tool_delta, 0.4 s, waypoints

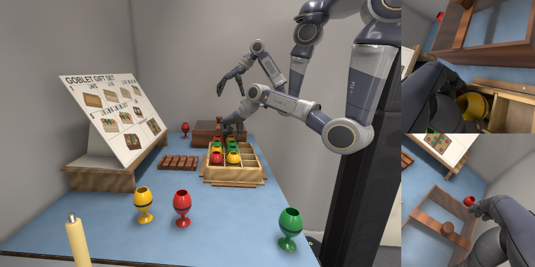R 149 111 986, 0 100 0, -100 0 9, 96, tips 15 -12 123, 21 106 124, 4 106 125, -13 107 122, -28 104 102. L 125 288 796, -11 99 -10, 64 -1 -77, 27, tips 15 -16 125, 15 -72 125, 7 -45 64, -10 -42 57, -21 -41 52. Base. Camera 364, 0 30 95, 100 1 0

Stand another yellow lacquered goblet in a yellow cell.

R500500500t500500500 L500500502500500500499t500500499i500500500m500501502r500501501l500500502 B500500500
